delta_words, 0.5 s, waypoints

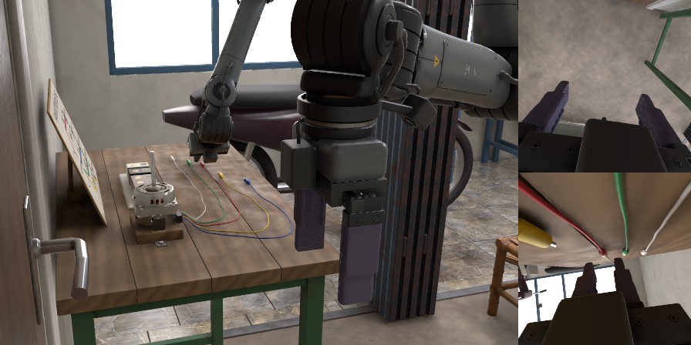R -141 456 1491, -22 57 80, -96 0 -26, 27. L 68 249 489, 0 100 0, -29 0 96, 94. Base. Camera 489, 0 32 95, 100 -1 0

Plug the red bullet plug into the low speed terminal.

R left 1 down 15 tipaway 0 close 7 L right 0 B500500500
